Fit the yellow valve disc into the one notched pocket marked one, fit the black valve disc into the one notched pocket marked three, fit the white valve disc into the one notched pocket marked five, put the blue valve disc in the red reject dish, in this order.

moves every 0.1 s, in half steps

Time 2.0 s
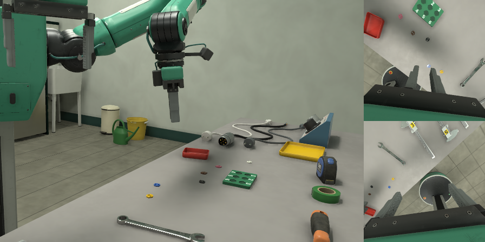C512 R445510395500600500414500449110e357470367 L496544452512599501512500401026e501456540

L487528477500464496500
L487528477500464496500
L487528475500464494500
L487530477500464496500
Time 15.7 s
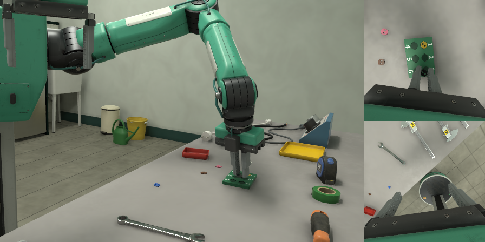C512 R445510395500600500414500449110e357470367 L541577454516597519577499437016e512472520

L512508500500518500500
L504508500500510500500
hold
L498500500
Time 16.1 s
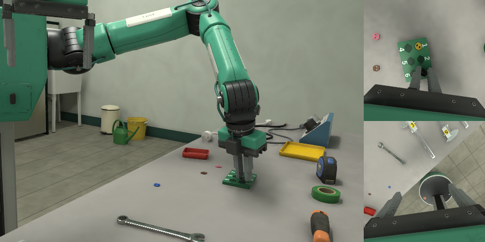C512 R445510395500600500414500449110e357470367 L543578454518597518573499432016e513473519

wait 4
L496496502
hold
hold
hold
L498502502
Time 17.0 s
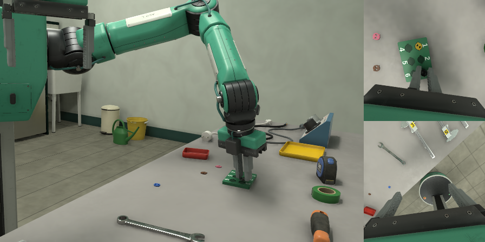C512 R445510395500600500414500449110e357470367 L543578454518597518573499432016e513473519

L496506502
L496506502
L498502500
L498500500
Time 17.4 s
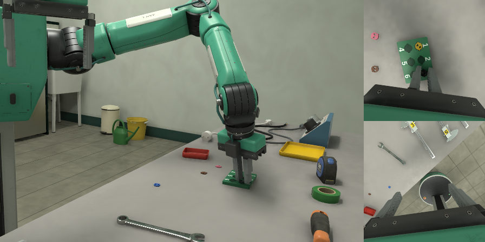C512 R445510395500600500414500449110e357470367 L543580454518597518573499432016e513474519

hold
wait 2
L498496502500500500506
hold
hold
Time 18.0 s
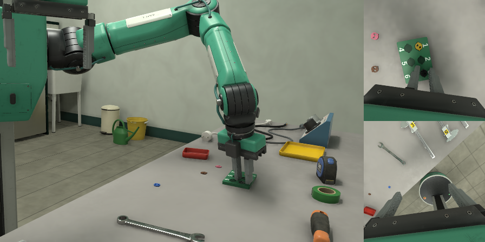C512 R445510395500600500414500449110e357470367 L543580454517597518573499432022e513474519

L496498500
hold
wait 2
L498482504500498500500
L501466514500494500504e499502520
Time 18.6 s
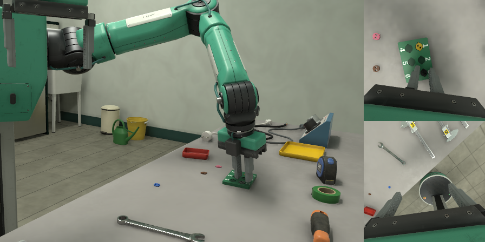C512 R445511395500600500414500449110e357470367 L543578454517597518574500433022e513473519

L508464542500486500500
L515472571500478500500
L522484589500474500500
L522492595502472500500
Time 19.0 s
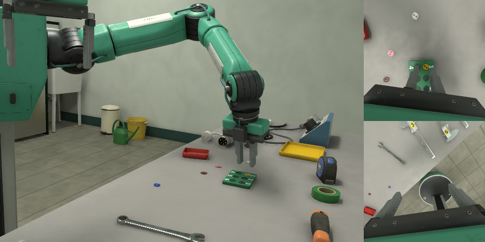C512 R445510395500600500414500449110e357470367 L547573470514597520584499446026e511477535

L522496597502472500500
L522496595502472500500e483570587
L517500583502474500500e483552567
L515502573502478500500e485488527
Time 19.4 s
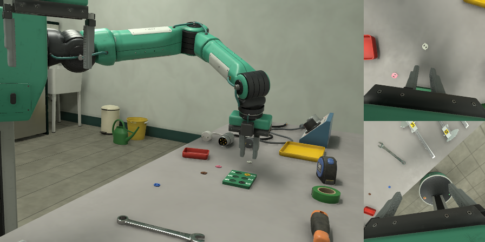C512 R445510395500600500414500449110e357470367 L552574488509597522593500463026e507489553

L515500569502480498500e484452511
L513506568502480498500
L513518564500480500500
L508522540500486500500
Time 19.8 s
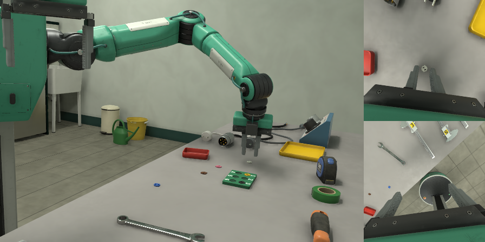C512 R445510395500600500414500449110e357470367 L556577501506597524597500477026e504480556

R498498502 L501518516
L496510504500498500500
L496500500
hold
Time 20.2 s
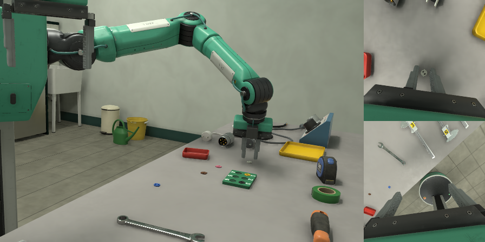C512 R445510395500600500414500449110e357470367 L556579502505597524598500479026e504481556

R496498502
L498500500
L498506498502498500500
L498512498
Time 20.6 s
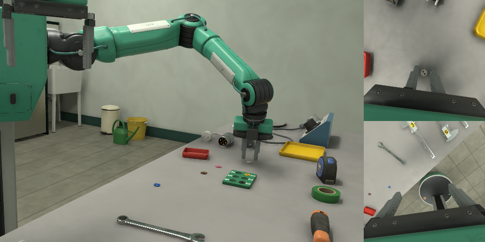C512 R445510395500600500414500449110e357470367 L556580502505597525598500479026e505483556

L498514498
L498508500
L496502500
hold
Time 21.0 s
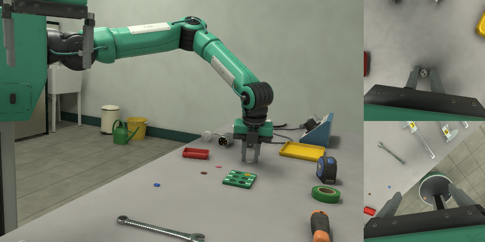C512 R444510395500600500414500449110e357470367 L556582501505597525598500480026e505485556

hold
L496500500500500500493
hold
hold
L496500502
